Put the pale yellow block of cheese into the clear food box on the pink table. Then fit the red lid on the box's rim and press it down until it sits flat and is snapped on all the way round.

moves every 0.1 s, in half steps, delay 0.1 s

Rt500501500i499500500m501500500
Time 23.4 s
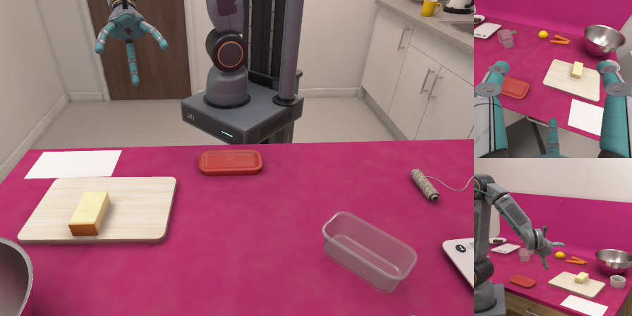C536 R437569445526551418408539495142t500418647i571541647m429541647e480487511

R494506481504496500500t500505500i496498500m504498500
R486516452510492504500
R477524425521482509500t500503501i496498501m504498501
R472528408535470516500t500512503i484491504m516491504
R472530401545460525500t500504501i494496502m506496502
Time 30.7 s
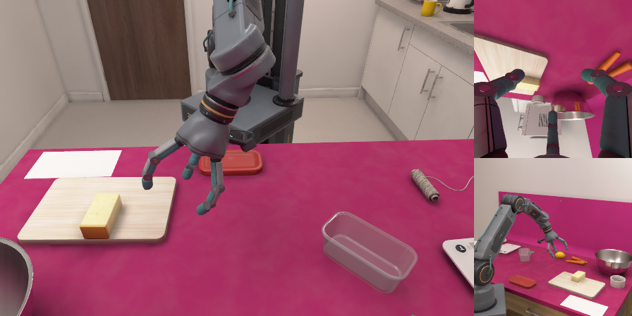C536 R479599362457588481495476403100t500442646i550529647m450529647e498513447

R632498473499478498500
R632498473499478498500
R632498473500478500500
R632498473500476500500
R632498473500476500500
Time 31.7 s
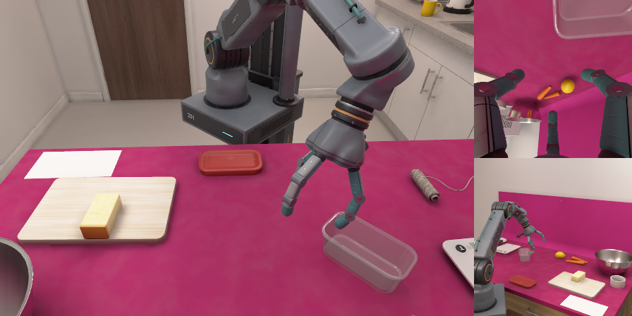C536 R535599351465588469526477406100t500442646i550529647m450529647e524528441

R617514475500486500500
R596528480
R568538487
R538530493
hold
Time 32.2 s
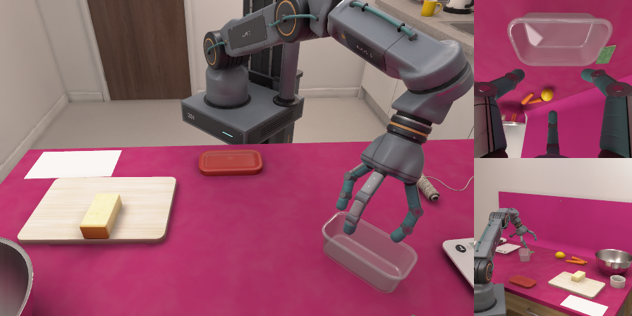C536 R554605347467588467531477408100t500442646i550529647m450529647e535544436

hold
hold
hold
R467496509t500494500i506503500m495504500
R435492516499502498500t500481500i516509500m484510500
R400488524499508498500t500485501i515509500
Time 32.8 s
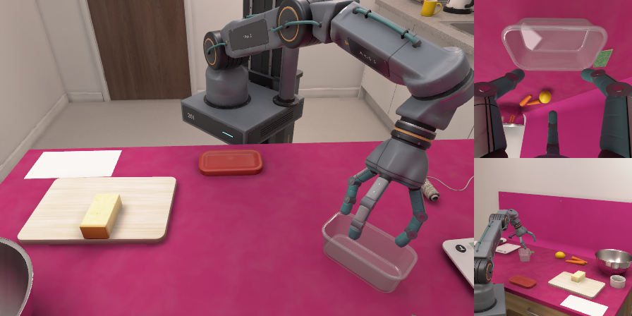C536 R552605347467588467531477408107t500438646i553530647m447531647e533540437

R382486528500514500500t500490500
R372488530500520500500t500495499
R368486531500524500500t500497500
R366486532500526500500t500499500
R366486532500526500500
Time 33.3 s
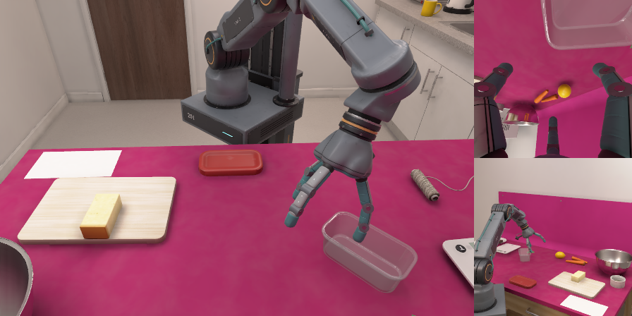C536 R528603352464588470520476405138t500422647i566538647m434538647e520525442

R368486531500528500500
R368486531500528500500
R368486531500528500500
R366488532502528499500
R366488532502528499500
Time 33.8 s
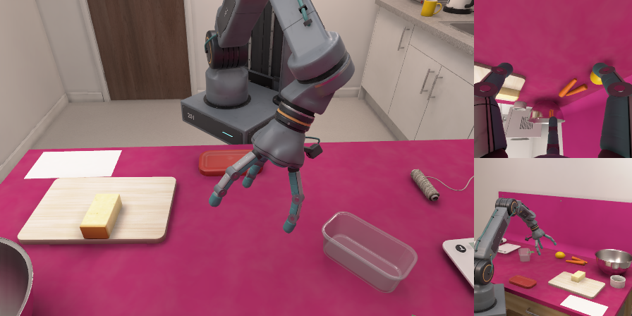C536 R500601358459588477501476403137t500423647i566538647m434538647e507517444

R368486531501528502500
R368486531501528502500
R368486531501528502500
R366486532500528500500
R366488532500528500500
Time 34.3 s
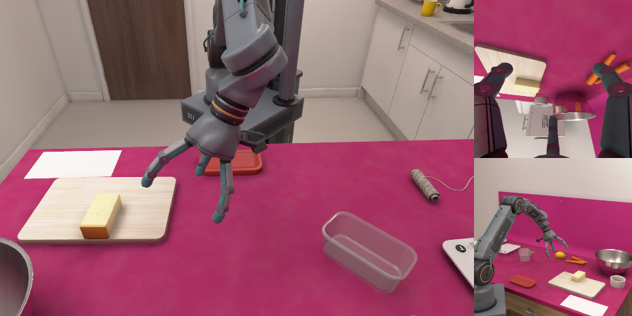C536 R472598364455589487482476404137t500423647i566538647m434538647e494514446

R366490532500528500500
R368494531500526500500
R367500529500526500500
R370510530501526502500
R373526529499522503500
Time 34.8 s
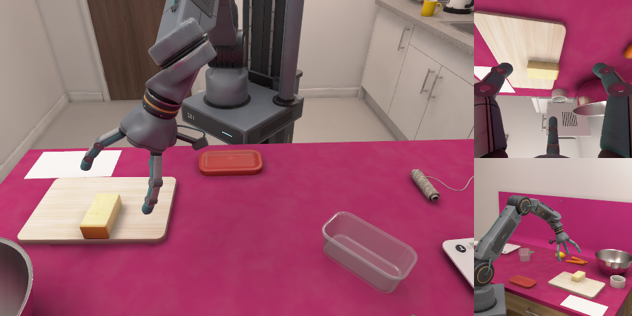C536 R445597370454589495464477410137t500423647i566538647m434538647e481514446

R385540526499518503500
R409554521498512501500
R434560514
R463544509500504500500
R483524505
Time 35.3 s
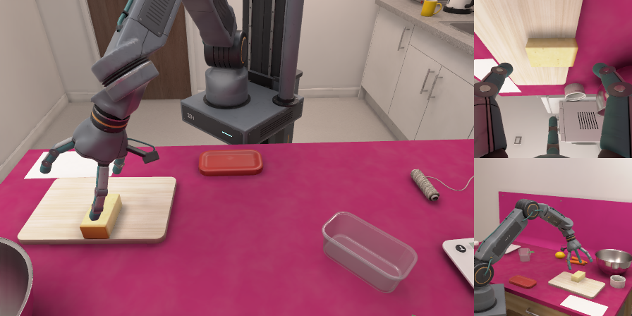C536 R425607374454589500455476414137t500423647i566538647m434538647e472519443

hold
hold
hold
R499516503500498500500
R497534503501496502500
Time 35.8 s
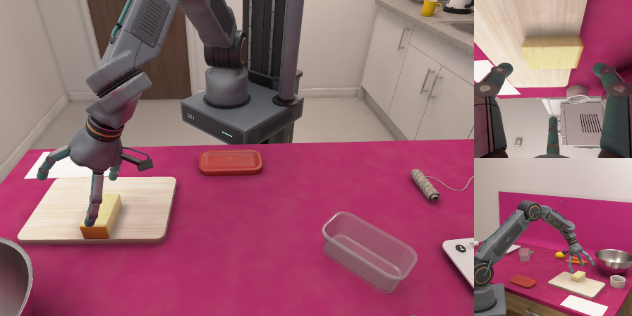C536 R424610374453588500454476414137t500423647i566538647m434538647e471520442

R493548503
R493550503
R493544503
R494536502
R497524503
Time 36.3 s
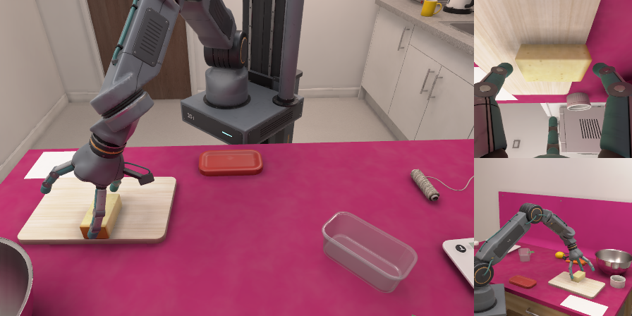C536 R422619374453588500456476413137t500423647i566538647m434538647e470524439

hold
hold
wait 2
Rt500512500i490495500m509494500
hold
Rt500510499i491495499m509495499
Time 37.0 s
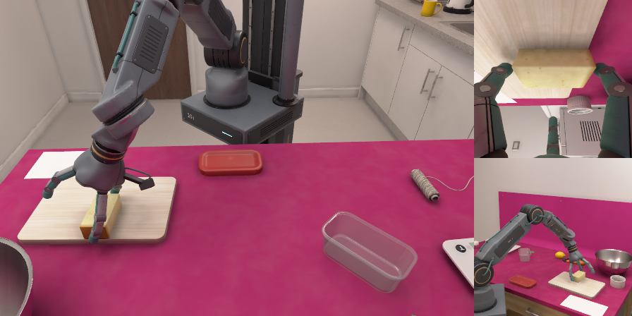C536 R422621374453588500456476413125t500430647i561535647m439535647e470524439

Rt500505499i492495499m509495499
Rt500504500i502500500m503498500
Rt500497501i503501500m504498500
Rt500499501i493495501m505497501
Rt500506501i482489500m514492500
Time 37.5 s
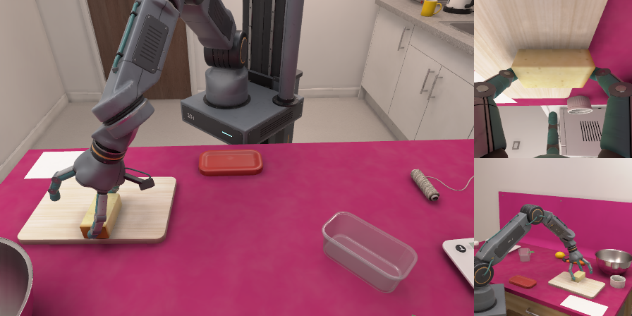C536 R422621374453588500456476413112t500435647i558533647m448530647e470524439

Rt500514501i476486499m519489499
Ri481488499
R501492502t500520499i482484498m513493497
R501484502t500514500i490484499m503499499
R500474500t500510500i495484500m496502501
